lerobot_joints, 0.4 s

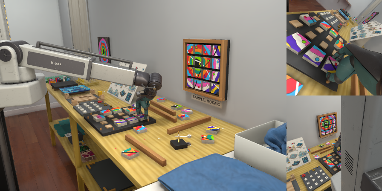R joints 12 76 182 32 -95 -121, 628 -29 839, -1 0 -100, -29 96 0, 47, tips 15 14 122, 24 77 123, 6 77 123, -8 29 65, -17 31 57. Torso joints 704. Base. Camera 367 -1246 1289, 21 94 -26, 97 -23 -4
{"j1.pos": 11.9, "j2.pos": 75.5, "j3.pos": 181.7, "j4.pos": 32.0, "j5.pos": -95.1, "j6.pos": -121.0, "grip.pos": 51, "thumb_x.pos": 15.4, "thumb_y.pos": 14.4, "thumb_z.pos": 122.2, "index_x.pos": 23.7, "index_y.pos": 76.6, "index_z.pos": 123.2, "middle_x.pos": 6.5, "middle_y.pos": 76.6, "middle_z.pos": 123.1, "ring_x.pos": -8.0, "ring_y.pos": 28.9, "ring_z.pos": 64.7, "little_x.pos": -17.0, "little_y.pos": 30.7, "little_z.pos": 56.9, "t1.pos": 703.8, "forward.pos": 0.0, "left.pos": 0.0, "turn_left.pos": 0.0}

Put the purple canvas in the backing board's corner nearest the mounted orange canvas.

{"j1.pos": 11.8, "j2.pos": 75.9, "j3.pos": 180.9, "j4.pos": 32.0, "j5.pos": -95.5, "j6.pos": -120.7, "grip.pos": 55, "thumb_x.pos": 15.6, "thumb_y.pos": 11.5, "thumb_z.pos": 122.3, "index_x.pos": 23.8, "index_y.pos": 79.3, "index_z.pos": 123.1, "middle_x.pos": 6.6, "middle_y.pos": 79.5, "middle_z.pos": 123.1, "ring_x.pos": -8.6, "ring_y.pos": 29.0, "ring_z.pos": 64.2, "little_x.pos": -16.4, "little_y.pos": 30.8, "little_z.pos": 58.4, "t1.pos": 703.7, "forward.pos": 0.1, "left.pos": -0.1, "turn_left.pos": 0.0}
